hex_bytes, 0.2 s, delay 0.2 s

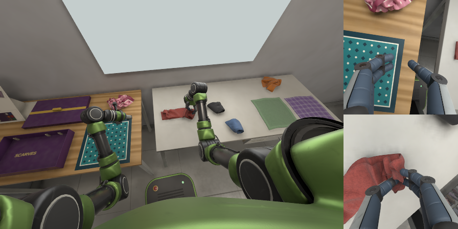R 156 732 499, 26 96 -14, 85 -30 -44, 0, tips 0 -7 146, 12 7 148, -12 7 147. L -306 657 385, -8 92 38, 98 0 20, 30, tips 0 24 145, 12 -23 146, -12 -23 147. Base. Head -11 57. Camera 1589, 0 84 54, 100 0 0

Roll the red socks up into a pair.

80577B8326BB8157FDFF1800800800800800800800800800800800800800800800C36800800800800800800800800800800800800800800
